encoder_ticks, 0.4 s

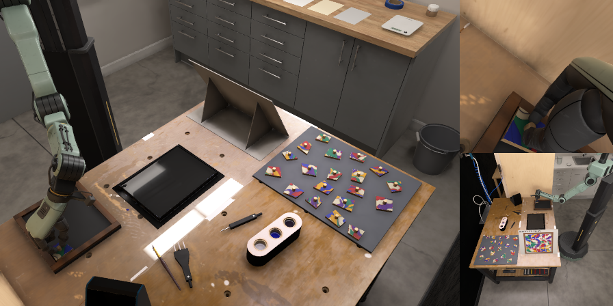R joints -33 34 67 -35 -87 68, 701 265 48, 2 -1 -100, 79 -61 2, 0, tips 19 42 149, 21 70 150, 8 52 86, -13 48 77. Torso joints 705. Base. Camera 1271 832 1027, -72 -6 -69, -8 100 0
1676,2439,2809,1645,1061,2820,0,19,42,149,21,70,150,8,52,86,-13,48,77,705,0,0,2048

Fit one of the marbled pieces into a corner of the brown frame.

1678,2444,2792,1645,1072,2826,0,19,44,148,21,68,150,8,52,86,-13,48,77,705,0,0,2048
